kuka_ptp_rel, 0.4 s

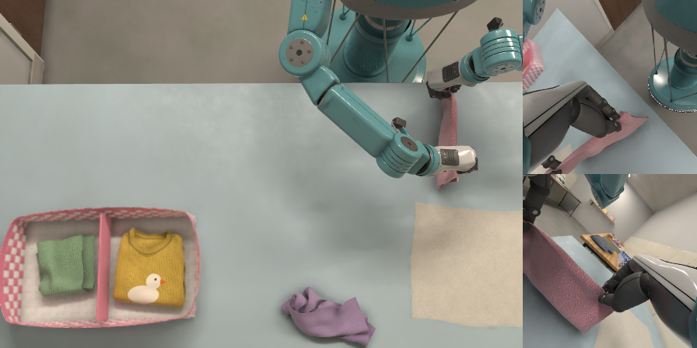R joints 78 14 -69 64 112 -55 -60, 568 56 895, 0 37 -93, 0 93 37, 0, tips 17 36 124, 21 51 126, 4 50 126. L joints 83 26 -76 116 79 -87 -3, 384 49 896, 0 36 -93, 0 93 36, 0, tips 14 -33 125, 21 -47 125, 3 -47 124. Torso joints 243. Base. Camera 858 -382 2042, -23 0 -97, 1 100 0

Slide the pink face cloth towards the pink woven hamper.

R: PTP_REL {A1 -5.59, A2 2.72, A3 4.88, A4 -1.31, A5 4.28, A6 -1.89, A7 -9.14}
L: PTP_REL {A1 0.40, A2 -7.66, A3 -3.96, A4 -5.99, A5 -2.77, A6 -2.32, A7 2.26}
L: SET_middle({middle_x -0.5, middle_y 1.7, middle_z 0.3})
